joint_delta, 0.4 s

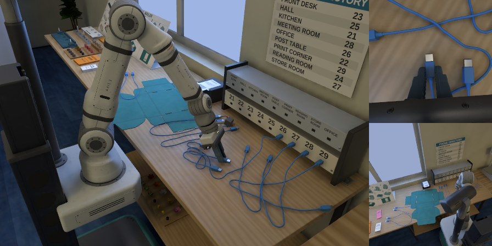R joints 21 15 135 -56 18 88, 448 -205 17, 23 -35 -91, -83 -55 0, 14. Torso joints 353. Base. Camera -147 -878 745, 45 71 -55, 84 -54 0

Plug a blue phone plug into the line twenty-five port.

R504449496637518316486 B500500500
